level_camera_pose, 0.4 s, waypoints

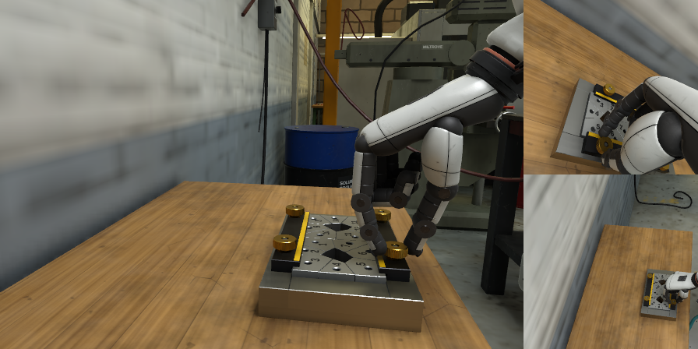R 158 168 447, -2 100 1, -91 -3 42, 4, tips 11 48 177, 33 84 178, 10 63 98, -14 59 89, -30 58 80. Base. Camera 243, 0 20 98, 100 -1 0
R539542362498600501409497542004t500500500i500500500m500500500r500500500l500500500 B500500500

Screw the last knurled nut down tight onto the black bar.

R539542362498600501409497542000t517512496i492490496
